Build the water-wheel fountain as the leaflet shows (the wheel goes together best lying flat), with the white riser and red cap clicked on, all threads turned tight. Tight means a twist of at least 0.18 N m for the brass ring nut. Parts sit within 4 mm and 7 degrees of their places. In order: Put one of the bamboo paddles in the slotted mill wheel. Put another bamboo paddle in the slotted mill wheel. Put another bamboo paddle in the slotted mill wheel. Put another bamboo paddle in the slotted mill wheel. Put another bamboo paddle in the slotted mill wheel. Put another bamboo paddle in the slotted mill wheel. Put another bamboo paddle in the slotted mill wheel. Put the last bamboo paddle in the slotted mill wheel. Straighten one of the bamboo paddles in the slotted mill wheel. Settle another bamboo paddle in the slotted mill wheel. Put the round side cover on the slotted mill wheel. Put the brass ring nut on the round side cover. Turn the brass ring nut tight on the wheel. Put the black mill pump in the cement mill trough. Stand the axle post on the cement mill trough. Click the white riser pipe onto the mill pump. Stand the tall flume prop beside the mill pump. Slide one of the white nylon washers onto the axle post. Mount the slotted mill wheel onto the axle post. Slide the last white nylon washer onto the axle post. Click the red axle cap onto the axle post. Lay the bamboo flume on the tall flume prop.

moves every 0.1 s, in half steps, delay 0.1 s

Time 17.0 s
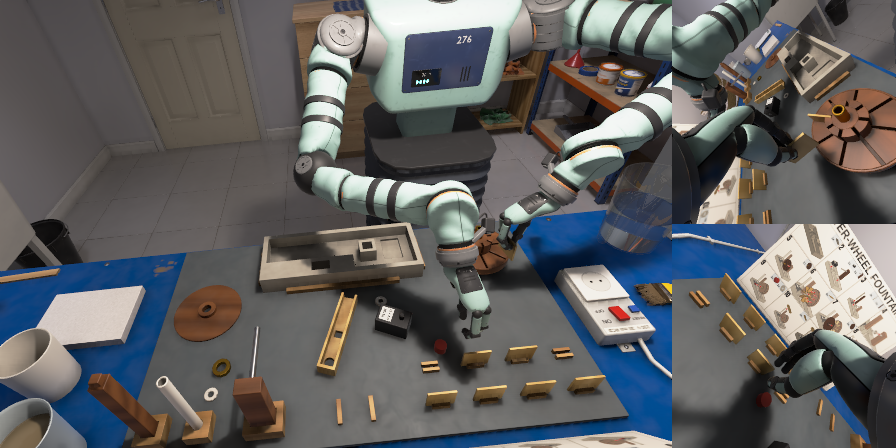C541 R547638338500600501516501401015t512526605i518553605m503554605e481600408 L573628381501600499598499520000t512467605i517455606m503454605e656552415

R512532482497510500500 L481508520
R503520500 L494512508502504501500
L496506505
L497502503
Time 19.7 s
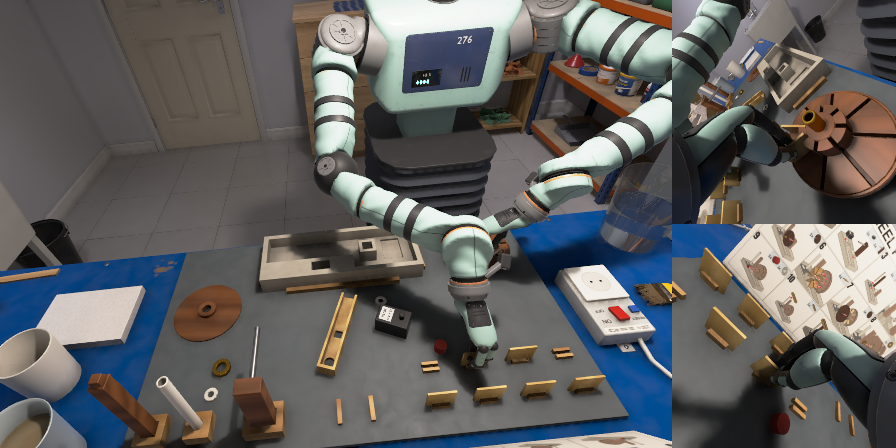C541 R549650333500600500508500400001t512533605i518547606m503546606e492600406 L569642386500600501599500511000t512467605i517455606m503454605e651564412

Rt501511495i499495497m501497498 L499508502
Rt501512495i500493497m500496498
Rt501511496i500493498
hold
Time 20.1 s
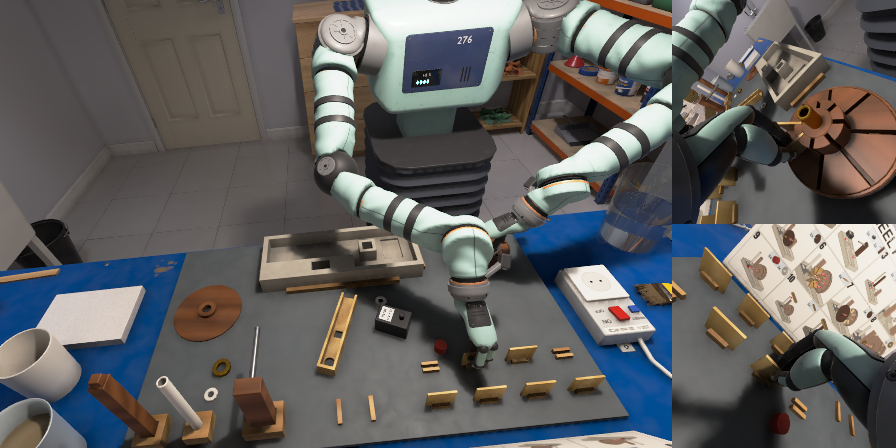C541 R549650333500600500508500400000t513534604i518546605m504546605e492600406 L569644386500600501599500511000t512467605i517455606m503454605e651566412

R499494502 Lt501491497i500507498m500502499
R497480503 Lt500497499i500502499m500501500
R494466508 L502498501t500501500i500499500m500499500
R471462535 Lt500501500m500499500
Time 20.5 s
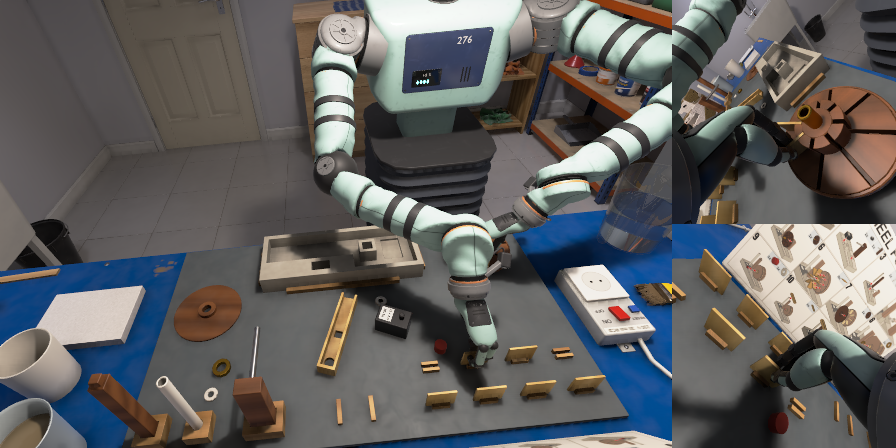C541 R549648333500600500508500400000t513534604i518546605m503546605e491600406 L569644386500600501599500511000t512467605i518455606m503454605e651566412

R445462564 L502494501t500502500i500498500m500498500
R430464585499498502500 L499478502t500502500i500498500m500498500
R431466599e409520547 L500464500500496500500t500505500i499494499m500495500
R452468611500500503500e431518546 L516464477500474500500t501506500i500493499m500494500
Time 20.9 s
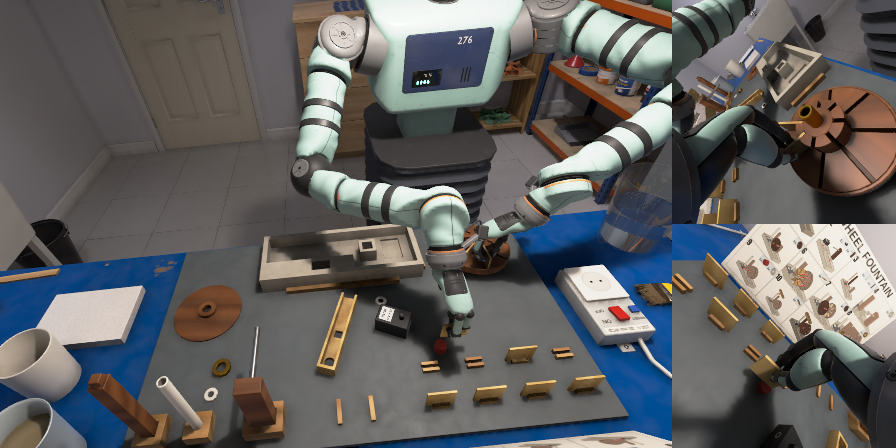C541 R539641345500600499508499400000t513534604i518546605m503546605e476604412 L569642386500600501599500511005t512469605i517453606m503452605e651564412

R479466620e460522542 L535472448500450500500m500496500
R512466621502500504500e495528532 L545486426500432500500i501497500
R538468617503500505500e531536523 L547498409498418499500
R562472608e567546516 L533504400498412499500
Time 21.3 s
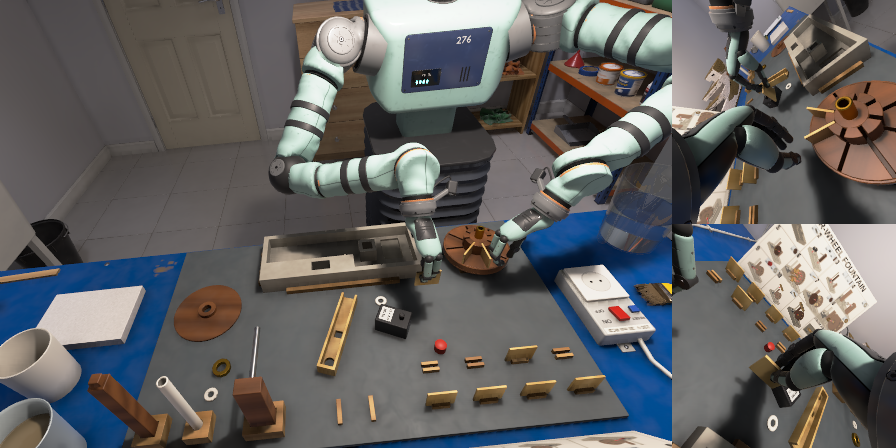C541 R534633370499600498509498400000t513534604i518546605m503546605e466609422 L575637375499600502590500543016t513475605i517446605m503446605e654557413

R578474598502502504500e599554522 L515506401498412499500i500501500
R581478590 L493506398497410497500
R573480578500500503500 L476504397497410497500
R545496550 L461506403497416497500
